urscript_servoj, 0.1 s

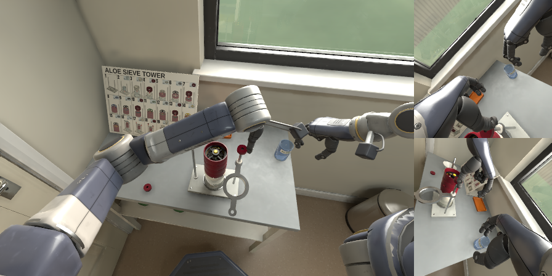R joints 98 82 -86 112 99 -62 -25, 391 -340 234, 0 0 -100, 82 58 0, 44, tips 15 17 124, 24 76 125, 6 76 125, -10 40 66, -22 39 60. L joints -13 66 -61 87 32 -92 49, 436 -175 246, -1 0 -100, -86 51 1, 62, tips 22 -8 124, 24 -85 125, 6 -84 125, -10 -40 66, -21 -39 59. Torso joints 609. Base. Head -5 52. Camera 107 -11 684, 62 -5 -78, -9 -100 0
servoj([1.7115, 1.4329, -1.5079, 1.9461, 1.7288, -1.0831, -0.4441]) # right
rq_move(139) # right
set_thumb([0.015, 0.017, 0.124]) # right
set_index([0.024, 0.076, 0.125]) # right
set_middle([0.006, 0.076, 0.125]) # right
set_ring([-0.010, 0.040, 0.066]) # right
set_little([-0.022, 0.039, 0.060]) # right
servoj([-0.2221, 1.1579, -1.0647, 1.5128, 0.5611, -1.6064, 0.8620]) # left
rq_move(91) # left
set_thumb([0.022, -0.008, 0.124]) # left
set_index([0.024, -0.085, 0.125]) # left
set_middle([0.006, -0.084, 0.125]) # left
set_ring([-0.010, -0.040, 0.066]) # left
set_little([-0.021, -0.039, 0.059]) # left
set_torso([0.609])
set_base([0.000, 0.000, 0.0000])
set_head([-0.0891, 0.9004])

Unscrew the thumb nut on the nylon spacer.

servoj([1.7098, 1.4359, -1.5071, 1.9522, 1.7263, -1.0815, -0.4363]) # right
rq_move(138) # right
set_thumb([0.014, 0.017, 0.124]) # right
set_little([-0.021, 0.039, 0.060]) # right
servoj([-0.1658, 1.1441, -1.0572, 1.5361, 0.5677, -1.5970, 0.8234]) # left
rq_move(108) # left
set_thumb([0.019, -0.015, 0.124]) # left
set_middle([0.006, -0.085, 0.125]) # left
set_little([-0.022, -0.040, 0.059]) # left
set_base([0.000, 0.000, -0.0003])
